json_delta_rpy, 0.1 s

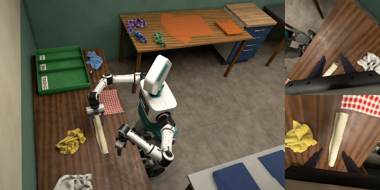R 508 5 117, -1 34 -94, -100 -1 1, 80. L 399 290 178, 0 0 -100, 71 71 0, 60. Base. Camera 680 980 1606, -31 -59 -74, -93 33 12

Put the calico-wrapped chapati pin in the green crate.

{"right": {"position": {"x": -2.9, "y": 2.1, "z": -6.0}, "rotation": {"roll": 0.0, "pitch": 0.0, "yaw": -0.2}}, "base": {"forward": 0.3, "left": 0.0, "turn_left": 0.0}}
